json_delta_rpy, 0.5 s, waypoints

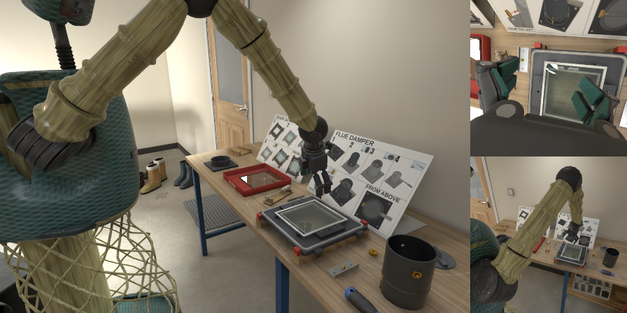R 828 -52 154, 18 32 -93, 19 -94 -29, 103. Base. Camera 518 -896 568, 3 94 -33, 100 -6 -6

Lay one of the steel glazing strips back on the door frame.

{"arm": {"position": {"x": 15.6, "y": 57.1, "z": -9.8}, "rotation": {"roll": -10.1, "pitch": -0.3, "yaw": 41.7}}, "base": {"forward": 0.1, "left": 0.0, "turn_left": 0.0}}
